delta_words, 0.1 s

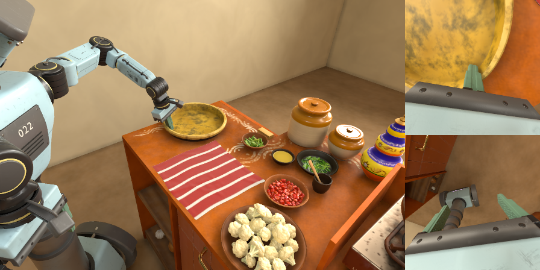R -264 435 248, 0 100 0, -16 0 -99, 110. L -143 678 998, 19 98 9, -53 18 -83, 0. Camera 1486, 0 59 81, 100 0 0

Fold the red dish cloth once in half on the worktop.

R left 1 L left 36 near 17 tipaway 0
